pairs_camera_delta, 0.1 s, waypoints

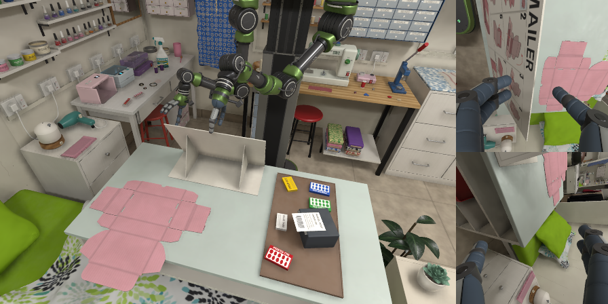R -302 -178 1360, -42 87 -24, -25 -37 -89, 126, tips 0 -75 146, 12 74 147, -12 74 147. L -52 -104 1004, -22 81 54, -26 49 -83, 59, tips 0 39 146, 12 -37 147, -12 -37 147. Base. Camera 1156, 2 -78 -63

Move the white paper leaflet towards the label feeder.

R: position x=+0 y=-1 z=+0 rotation rx=-0.1 ry=-0.2 rz=+0.2 thumb thumb_x=+0 thumb_y=+0 thumb_z=+0 index index_x=+0 index_y=+0 index_z=+0 middle middle_x=+0 middle_y=+0 middle_z=+0 | L: position x=-1 y=+6 z=+5 rotation rx=+0.1 ry=-0.4 rz=+0.0 grip=-11 thumb thumb_x=+0 thumb_y=-9 thumb_z=-2 index index_x=+0 index_y=+7 index_z=-1 middle middle_x=+0 middle_y=+7 middle_z=-1 | base forward=+0 left=+0 turn_left=+0.0
